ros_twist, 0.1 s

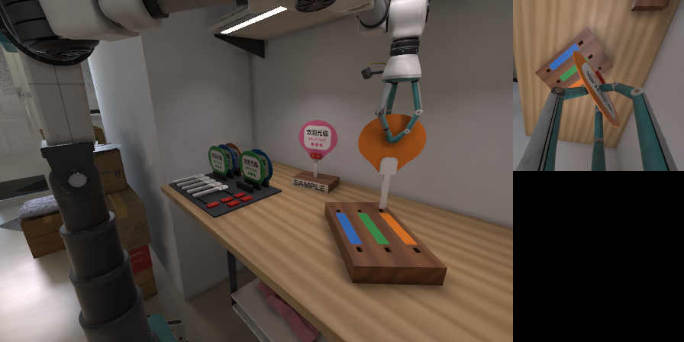R 669 -476 1081, 0 0 -100, 94 -35 0, 0, tips 0 -4 198, 6 4 199, -4 3 199. Base. Camera -16 -716 1209, 61 73 -31, 75 -66 -4

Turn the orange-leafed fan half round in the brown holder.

twist: {linear: {x: -0.002, y: 0.005, z: 0.005}, angular: {x: 0.03, y: -0.02, z: -1.76}}
gripper: {position: 0.021}
thumb: {thumb_x: 0.000, thumb_y: 0.000, thumb_z: 0.000}
index: {index_x: 0.000, index_y: 0.000, index_z: 0.000}
middle: {middle_x: 0.000, middle_y: 0.000, middle_z: 0.000}
cmd_vel: {linear: {x: 0.000, y: 0.000}, angular: {z: 0.00}}
